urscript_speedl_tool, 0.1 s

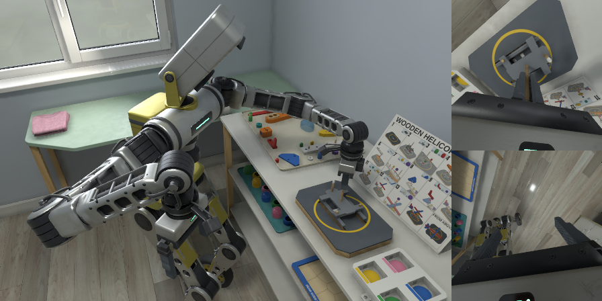R -103 577 477, 0 100 0, -49 0 -87, 110. L 369 772 897, 0 100 1, 43 -1 90, 7. Base. Camera 917, -2 57 82, 100 4 0

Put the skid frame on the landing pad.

speedl(in_tool([0.000, 0.000, 0.000, 0.00, 0.00, 0.00]), a=5) # right
rq_move(0) # right
speedl(in_tool([0.004, -0.014, 0.003, -0.13, 0.14, -0.09]), a=5) # left
rq_move(255) # left
set_base([0.000, 0.000, 0.00])
